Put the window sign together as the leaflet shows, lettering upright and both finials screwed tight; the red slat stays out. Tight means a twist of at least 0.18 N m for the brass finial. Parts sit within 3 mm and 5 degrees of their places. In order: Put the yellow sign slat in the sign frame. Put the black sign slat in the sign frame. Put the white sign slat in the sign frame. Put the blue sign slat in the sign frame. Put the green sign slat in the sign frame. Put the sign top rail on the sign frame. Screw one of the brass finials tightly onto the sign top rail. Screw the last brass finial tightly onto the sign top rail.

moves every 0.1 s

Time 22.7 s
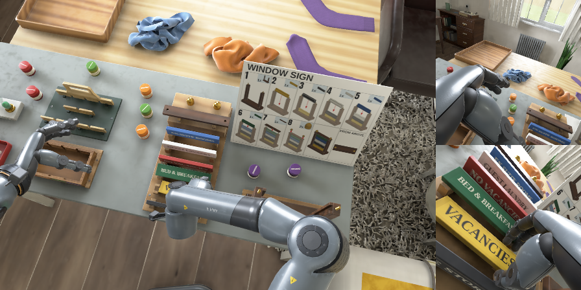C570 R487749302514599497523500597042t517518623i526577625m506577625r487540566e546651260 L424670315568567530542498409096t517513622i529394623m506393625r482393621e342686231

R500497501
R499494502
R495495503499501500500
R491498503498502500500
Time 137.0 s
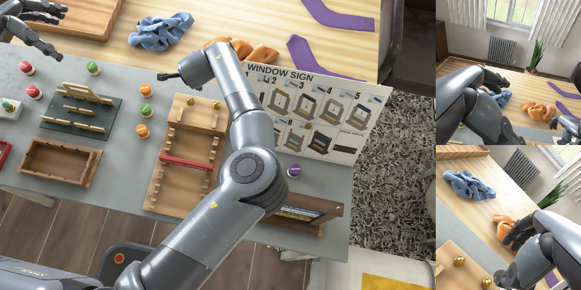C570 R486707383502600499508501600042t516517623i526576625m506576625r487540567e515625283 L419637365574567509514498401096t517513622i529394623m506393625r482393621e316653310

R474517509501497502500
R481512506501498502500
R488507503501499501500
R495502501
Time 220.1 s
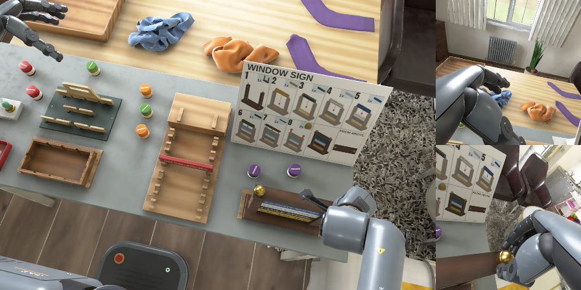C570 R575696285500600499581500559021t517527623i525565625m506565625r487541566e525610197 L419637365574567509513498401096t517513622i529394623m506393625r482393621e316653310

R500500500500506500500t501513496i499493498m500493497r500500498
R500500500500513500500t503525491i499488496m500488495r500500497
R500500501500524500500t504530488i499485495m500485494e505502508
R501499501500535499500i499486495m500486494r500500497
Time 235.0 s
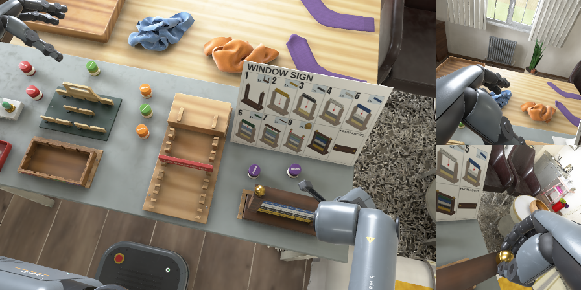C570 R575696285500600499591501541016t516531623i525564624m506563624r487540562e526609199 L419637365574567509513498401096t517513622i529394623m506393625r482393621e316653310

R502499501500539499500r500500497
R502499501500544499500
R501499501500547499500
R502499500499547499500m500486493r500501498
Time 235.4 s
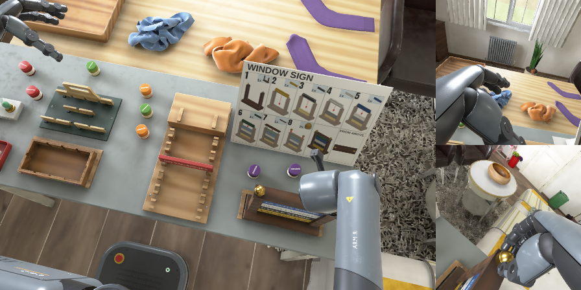C570 R575696285500600500598500481016t516530623i525563624m506562624r487540559e531611211 L418637365574567509514498401096t517513622i529394623m506393625r482393621e316653310

R502500500499547499500
R501499500499546499500
R501499500500541499500t506529488i499487495m500487494r500501499e505505534
R501499500500535499500
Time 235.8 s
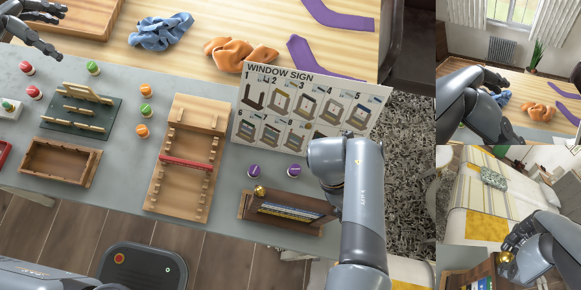C570 R576696285500600499571499429016t515530623i525563624m506562624r487541558e535614226 L419637365574567509514498401096t517513622i529394623m506393625r482393621e316653310

R501499499500528500500
R501500498499523500500
R501499499500520500500
R501499499500519500500
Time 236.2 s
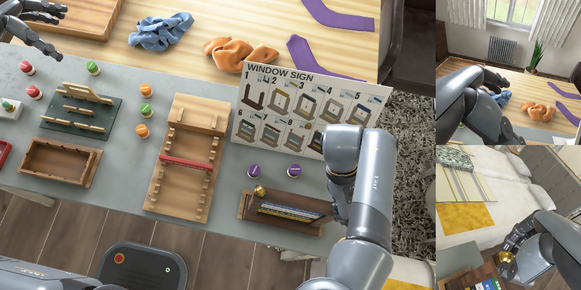C570 R576696285499600499535499406016t516530623i525563624m506562624r487542557e535616234 L419637365574567509514498401096t517513622i529394623m506393625r482393621e316653310

R501499499500520500500t505529488i499485495r500501499
R501499499500520500500
R501499499500519500500
R501499499500519499500
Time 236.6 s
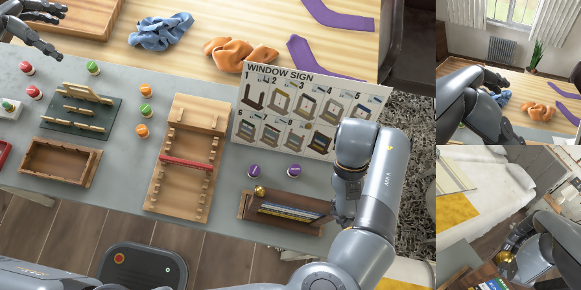C570 R576696285499600499507499400016t516530623i525563624m506563624r486543556e536619238 L419637365574567509514498401096t517513622i529394623m506393625r482393621e316653310

R500499499500520499500
R500499498500520500500
R500499498500520500500
R500499499500518500500
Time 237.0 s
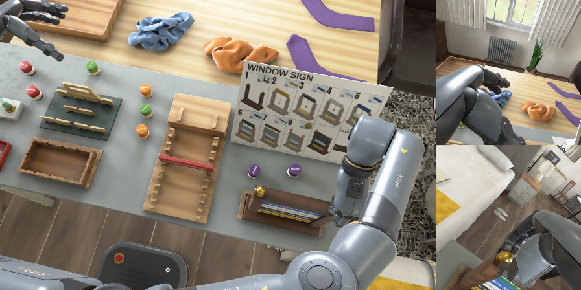C570 R576696285500600499477499403016t515530623i525563624m506563624r486543556e536621242 L419637365574567509513498401096t517513622i529394623m506393625r482393621e316653310

R500499499500511500500
Rt507528489
R500499499500501500500
hold
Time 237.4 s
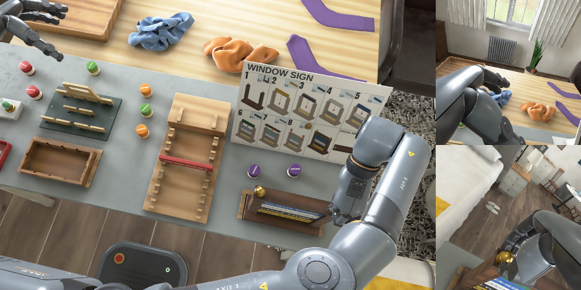C570 R576696285499600499468498405016t515530623i525563624m506563624r486543556e536623243 L419637365574567509513498401096t517513622i529394623m506393625r482393621e316653310

hold
hold
R500499499500507500500
R500499499501513500500
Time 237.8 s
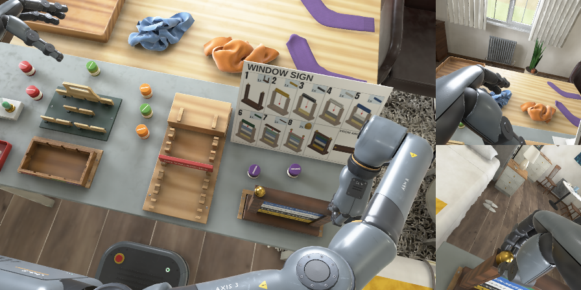C570 R576696285499600499465498406016t515530623i525563624m506563624r486543556e536623243 L419637365574567509513498401096t517513622i529394623m506393625r482393621e316653310

R500499499500515500500
R500499499500515500500t508528489
R499499499500516500500
R499499499500515500500
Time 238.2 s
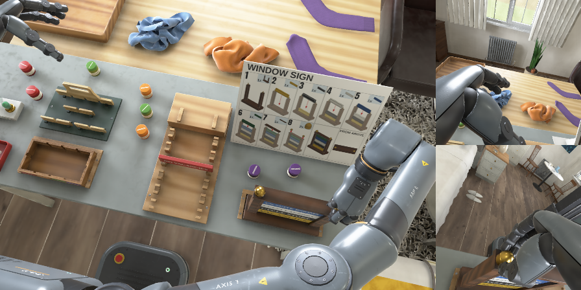C570 R576696284499600499442498418016t515530623i525563624m506563624r486543556e536625244 L419637365574567509513498401096t517513622i529394623m506393625r482393621e316653310

R500499499500509500500
hold
hold
R499500500500507499500t510528489
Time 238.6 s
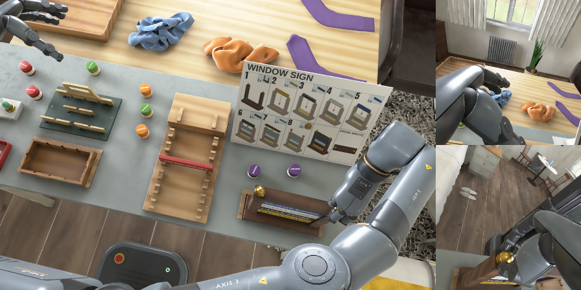C570 R576696284499600499439499421016t514530623i525563624m506563624r486543556e536626244 L419637365574567509513498401096t517513622i529394623m506393625r482393621e316653310

R499500500500512499500
R500499500500510500500
hold
hold
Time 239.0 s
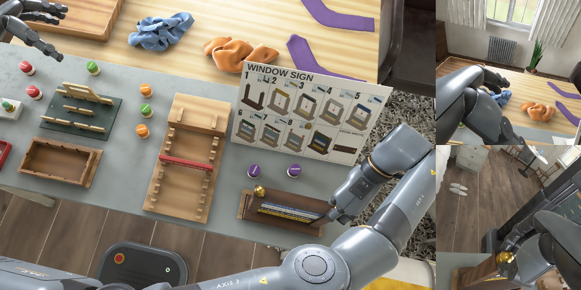C570 R576696284499600499430499429016t515530623i525563624m506564624r486543556e536627244 L419637365574567509513498401096t517513622i529394623m506393625r482393621e316653310

Rt508522493i499489496m500488495
R499499500t503507499i500496499m500496499
R499498500t500499500i500501500m500501500
R500498500t500499500
Rt500499500i500502500m500502500
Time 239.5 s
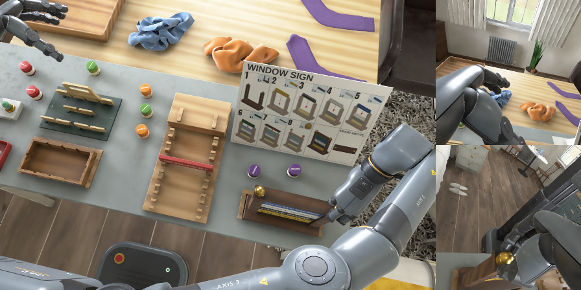C570 R576695284499600499430499429021t515528623i525565625m506566625r486543556e536627244 L419637365574567509513498401096t517513622i529394623m506393625r482393621e316653310

Rt500498500i500502500m500502500
Rt501495500i501506500m500505500r500499502
Rt501492500i501510500m500508500r500499505
Rt502493500i501507500m500506500r500499505
Rt501496500r500499505
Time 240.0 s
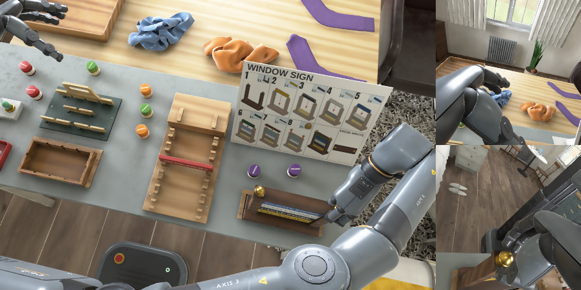C570 R576695284499600499430499429035t516521623i526573625m506573625r487542560e536627244 L419637365574567509513498401096t517513622i529394623m506393625r482393621e316653310

Rt501499500r500499505
R500496500500494500500t501496500i500504500m500504499r500499505
R500490500500483500500t501491500i501509500m500510499
R499479501501470500500t500489500i501511500m500511500
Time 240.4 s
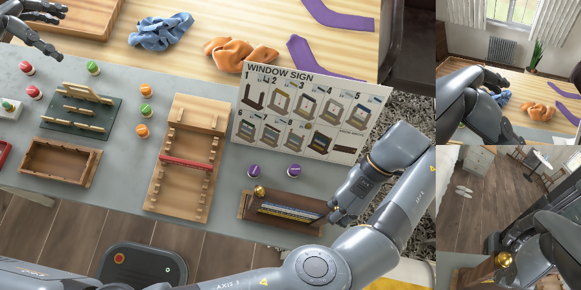C570 R576694284499600499438499421044t517517624i526577625m506577624r487541566e536625244 L419637365574567509513498401096t517513622i529394623m506393625r482393621e316653310

R498467504501458500500
R496464510495450501500
R494471517485448501500i500501500e493479514
R492480524477448498500e491481525
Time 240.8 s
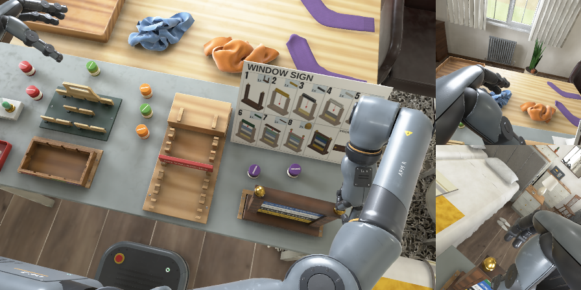C570 R575681287500600491502491400060t516509623i527585625m506585625r487541566e534616243 L419637365574567509513498401096t517513622i529394623m506393625r482393621e316653310

R490486529474447493500e491483522
R488491529475447488500e493487514
R487492528479448484500e495488505
R486492525483448480500
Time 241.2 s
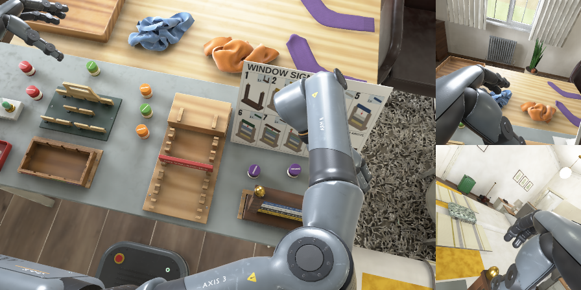C570 R572676297527591469559459431060t516508623i527585625m506585625r487541566e531609248 L419638366574567508514498401096t517513622i529394623m506393625r482393621e316653310

R486492524487447477500
R487494522491453476500
R488495521495464477500
R491497518498477482500
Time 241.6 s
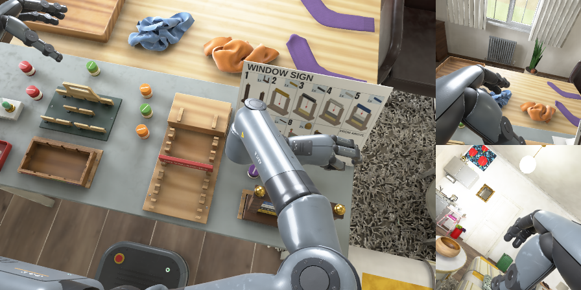C570 R567671309574567494566426494060t516508623i527585625m506585625r487541566e532607243 L418637365574567509513498401096t517513622i529394623m506393625r482393621e316653310

R494498513499489488500
R497499507500497493500
R499500502
R500500500
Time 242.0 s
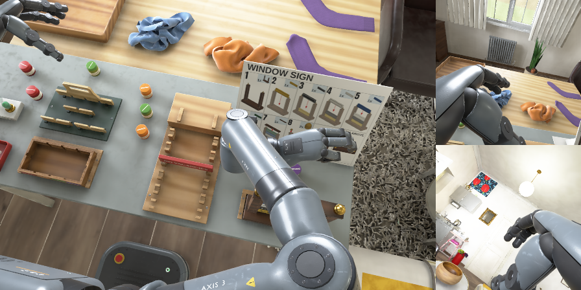C570 R566671313582557501557418500060t516508623i527585625m506585625r487541566e531608246 L419637365574567508513498401096t517513622i529394623m506393625r482393621e316653310

hold
hold
hold
hold
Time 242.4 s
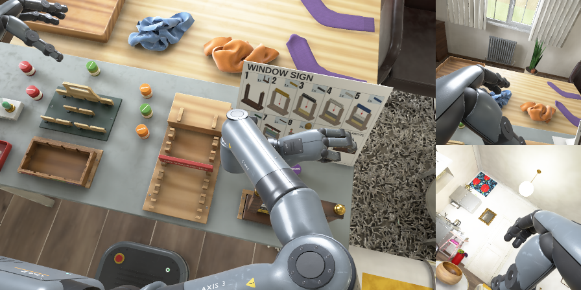C570 R566671313582557501557418500060t516508623i527585625m506585625r487541566e531608246 L419637365574567509513498401096t517513622i529394623m506393625r482393621e316653310

hold
hold
hold
hold
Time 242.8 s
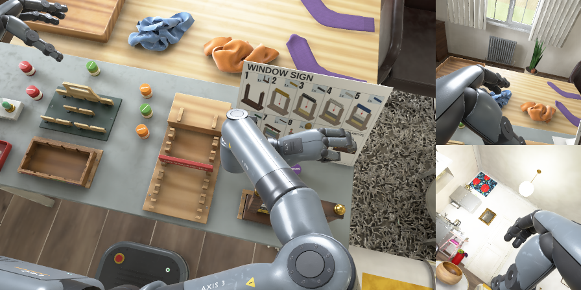C570 R566671313582557501557418500060t516508623i527585625m506585625r487541566e531608246 L419637365574567509513498401096t517513622i529394623m506393625r482393621e316653310

hold
hold
hold
hold
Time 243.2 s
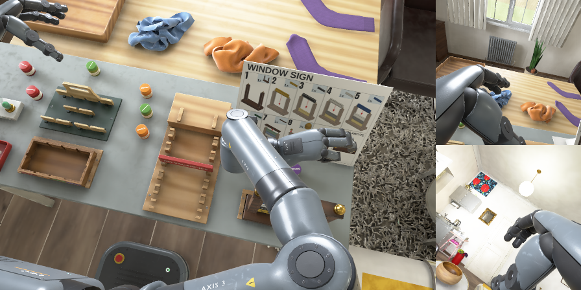C570 R566671313582557501557418500060t516508623i527585625m506585625r487541566e531608246 L419637365574567509513498401096t517513622i529394623m506393625r482393621e316653310

done
